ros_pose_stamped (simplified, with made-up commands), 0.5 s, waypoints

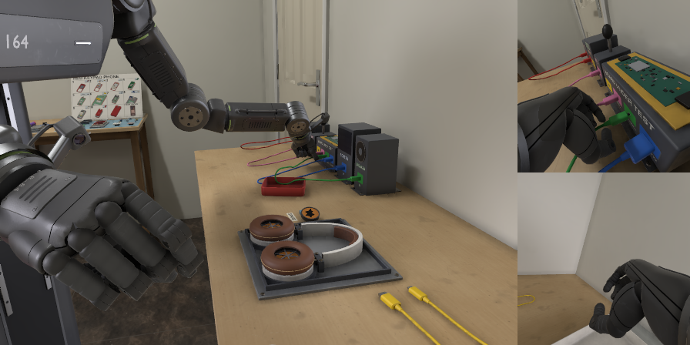R 478 -271 206, 62 24 -75, 76 -42 49, 10, tips 14 23 91, 15 56 91, 5 36 62, -8 34 56, -18 33 50. L 365 698 27, 39 22 -89, 50 -86 0, 4, tips 14 -27 90, 15 -52 92, 5 -36 62, -8 -34 55, -18 -33 50. Base. Camera 603 -460 343, -33 90 -29, 94 34 -4
right_pose: {position: {x: 0.4782, y: -0.2707, z: 0.2059}, orientation: {x: 0.770, y: 0.530, z: 0.346, w: 0.082}}
right_gripper: {position: 0.0105}
right_thumb: {thumb_x: 0.0143, thumb_y: 0.0232, thumb_z: 0.0906}
right_index: {index_x: 0.0147, index_y: 0.0561, index_z: 0.0913}
right_middle: {middle_x: 0.0050, middle_y: 0.0364, middle_z: 0.0623}
right_ring: {ring_x: -0.0083, ring_y: 0.0340, ring_z: 0.0558}
right_little: {little_x: -0.0181, little_y: 0.0326, little_z: 0.0501}
left_pose: {position: {x: 0.3646, y: 0.6975, z: 0.0270}, orientation: {x: -0.939, y: -0.254, z: -0.225, w: 0.059}}
left_gripper: {position: 0.0039}
left_thumb: {thumb_x: 0.0139, thumb_y: -0.0273, thumb_z: 0.0904}
left_index: {index_x: 0.0149, index_y: -0.0516, index_z: 0.0920}
left_middle: {middle_x: 0.0049, middle_y: -0.0361, middle_z: 0.0616}
left_ring: {ring_x: -0.0081, ring_y: -0.0337, ring_z: 0.0547}
left_little: {little_x: -0.0177, little_y: -0.0331, little_z: 0.0495}
base: {forward: 0.0000, left: 0.0000, turn_left: 0.000}

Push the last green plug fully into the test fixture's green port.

right_pose: {position: {x: 0.4782, y: -0.2708, z: 0.2058}, orientation: {x: 0.770, y: 0.530, z: 0.346, w: 0.082}}
right_thumb: {thumb_x: 0.0143, thumb_y: 0.0232, thumb_z: 0.0905}
right_index: {index_x: 0.0142, index_y: 0.0560, index_z: 0.0921}
right_middle: {middle_x: 0.0050, middle_y: 0.0364, middle_z: 0.0624}
right_little: {little_x: -0.0179, little_y: 0.0325, little_z: 0.0501}
left_pose: {position: {x: 0.3638, y: 0.6991, z: 0.0282}, orientation: {x: -0.939, y: -0.254, z: -0.225, w: 0.059}}
left_gripper: {position: 0.0000}
left_thumb: {thumb_x: 0.0146, thumb_y: -0.0331, thumb_z: 0.0904}
left_index: {index_x: 0.0157, index_y: -0.0425, index_z: 0.0912}
left_middle: {middle_x: 0.0053, middle_y: -0.0362, middle_z: 0.0612}
left_ring: {ring_x: -0.0082, ring_y: -0.0337, ring_z: 0.0550}
left_little: {little_x: -0.0173, little_y: -0.0332, little_z: 0.0493}
base: {forward: 0.0002, left: 0.0000, turn_left: 0.000}
